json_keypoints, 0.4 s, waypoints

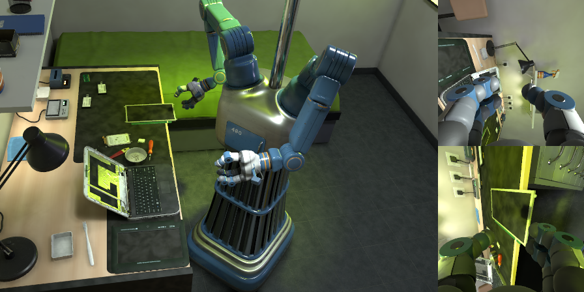R 8 -445 81, 58 -59 -56, -40 39 -83, 46, tips 0 -35 116, 15 34 117, -15 34 117. L 537 114 370, 66 -73 -20, 12 -16 98, 30, tips 0 27 116, 15 -26 117, -16 -25 117. Camera 1386 570 1324, -65 -37 -67, -56 82 9
{"right": {"points": [-62.1, -375.1, 148.7, 21.3, -458.3, 108.6, -5.1, -432.5, 54.1], "thumb": [0.0, -34.7, 116.0], "index": [15.2, 33.7, 117.2], "middle": [-14.9, 33.8, 117.3]}, "left": {"points": [458.4, 201.5, 394.2, 540.3, 110.3, 394.4, 534.4, 118.5, 345.5], "thumb": [0.0, 27.0, 116.1], "index": [15.2, -25.7, 117.5], "middle": [-15.6, -25.4, 117.0]}}

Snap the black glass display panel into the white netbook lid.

{"right": {"points": [-59.4, -380.4, 77.7, 27.6, -467.0, 57.6, 8.0, -447.9, -2.1], "thumb": [0.0, -35.1, 116.1], "index": [15.2, 33.3, 116.9], "middle": [-14.9, 34.3, 117.0]}, "left": {"points": [458.1, 201.6, 394.2, 540.1, 110.4, 394.6, 534.1, 118.6, 345.5], "thumb": [0.0, 27.5, 116.1], "index": [15.2, -25.5, 117.4], "middle": [-15.6, -25.2, 116.9]}}
